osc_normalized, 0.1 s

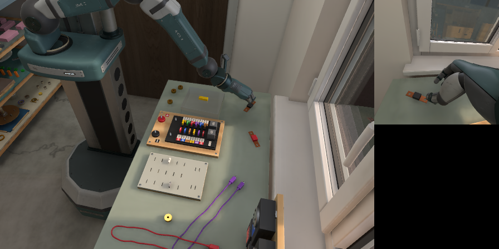R -70 710 793, -49 27 -83, 49 87 0, 18, tips 15 23 125, 15 70 125, 6 43 74. Base. Camera 801 659 1533, -66 -15 -73, -22 98 -1

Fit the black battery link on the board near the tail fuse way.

[-0.013, 0.008, -0.015, 0.000, 0.000, 0.008, 0.62, 0.000, 0.000, 0.000, 0.000, 0.000, 0.000, 0.000, 0.000, 0.000, 0.000, 0.000, 0.000]
